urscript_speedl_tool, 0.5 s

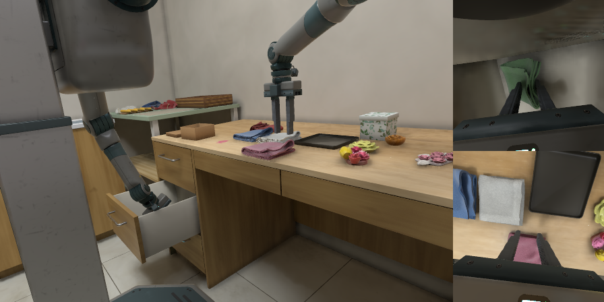R 187 166 942, 0 100 0, 62 0 -78, 45. L -305 627 1191, 42 84 34, -66 54 -53, 36. Base. Camera 962, -2 23 97, 100 9 0

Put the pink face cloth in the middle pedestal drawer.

speedl(in_tool([0.000, 0.000, 0.000, 0.00, 0.00, 0.00]), a=5) # right
rq_move(165) # right
speedl(in_tool([0.000, 0.032, -0.057, -0.29, 0.00, 0.00]), a=5) # left
rq_move(183) # left
set_base([0.000, 0.000, 0.000])
